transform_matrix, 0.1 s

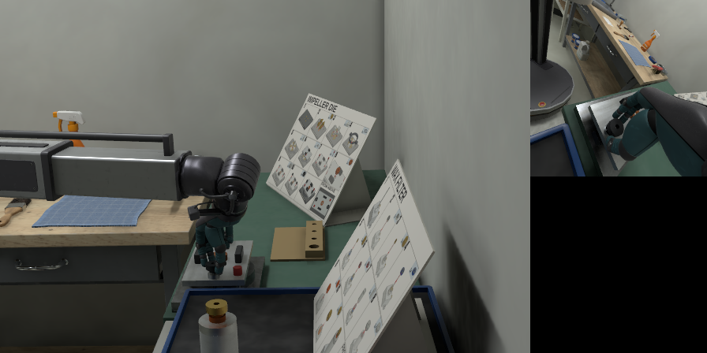R 516 -415 993, 1 0 -100, 9 100 0, 32, tips 15 24 122, 23 71 123, 6 70 123, -9 31 78, -18 32 70. Base. Camera -135 -1651 1573, 51 81 -28, 84 -54 -4
matrix: -0.996 0.086 0.006 0.516 0.086 0.996 0.001 -0.415 -0.006 0.001 -1.000 0.993; gripper: 0.032; thumb: 0.015 0.024 0.122; index: 0.023 0.071 0.123; middle: 0.006 0.070 0.123; ring: -0.009 0.031 0.078; little: -0.018 0.032 0.070
base: 0.000 0.000 0.000

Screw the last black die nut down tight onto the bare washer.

matrix: -0.995 0.095 0.008 0.516 0.095 0.995 -0.007 -0.415 -0.009 -0.007 -1.000 0.993; gripper: 0.026; thumb: 0.015 0.028 0.121; index: 0.023 0.069 0.123; middle: 0.006 0.067 0.123; little: -0.018 0.032 0.071
